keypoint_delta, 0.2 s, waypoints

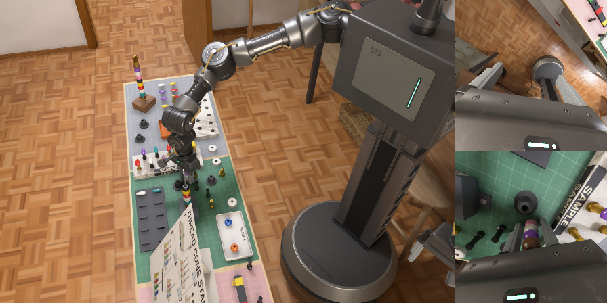R -153 1144 912, 0 100 0, -73 0 68, 37. L 424 758 347, 0 100 0, -63 0 78, 110. Camera 1160, 0 74 67, 100 0 0

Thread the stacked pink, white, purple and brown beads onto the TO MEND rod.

R501500500498500499498500499 L500500500
